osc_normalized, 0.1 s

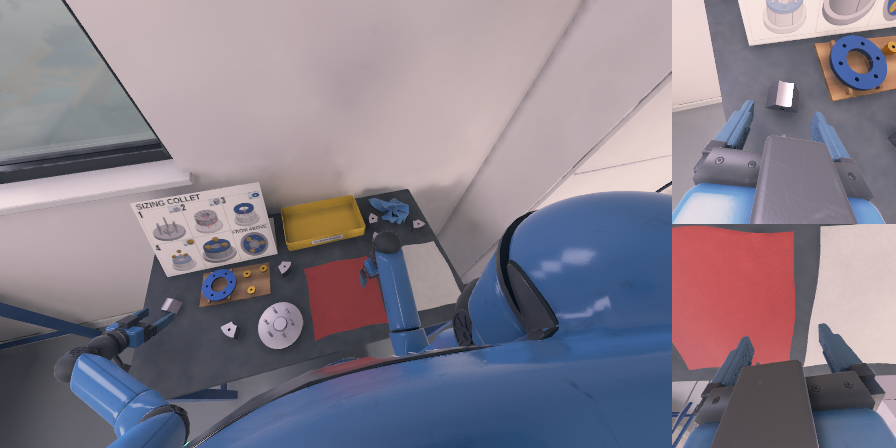R 359 -288 83, 0 0 -100, 0 -100 0, 94. L 526 430 55, 59 -38 -71, -53 -85 0, 82. Base. Camera 98 -28 876, 54 -22 -81, -38 -92 0

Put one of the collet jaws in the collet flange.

[0.000, 0.000, 0.000, 0.000, 0.000, 0.000, -1.00, 0.008, -0.005, -0.011, 0.000, 0.000, 0.000, -0.74, 0.000, 0.000, 0.000]
